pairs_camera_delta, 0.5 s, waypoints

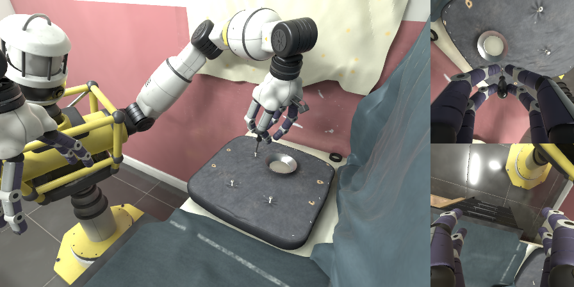R -444 115 627, 0 82 58, 24 -56 79, 202, tips 29 -117 235, 29 116 235, -29 116 235, -29 -116 235. L 189 -43 841, -3 66 75, -87 35 -34, 11, tips 29 19 235, 29 -18 235, -29 -22 235, -29 24 235. Camera 672, 0 -82 -58

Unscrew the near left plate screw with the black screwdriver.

R: position x=+0 y=-1 z=+0 index index_x=+0 index_y=+0 index_z=+0 middle middle_x=+0 middle_y=+0 middle_z=+0 ring ring_x=+0 ring_y=+0 ring_z=+0 | L: position x=+15 y=-15 z=+18 rotation rx=+1.8 ry=-35.8 rz=-42.9 grip=+1 thumb thumb_x=+0 thumb_y=+0 thumb_z=+0 index index_x=+0 index_y=+0 index_z=+0 middle middle_x=+0 middle_y=+48 middle_z=-26 ring ring_x=+0 ring_y=-50 ring_z=-26
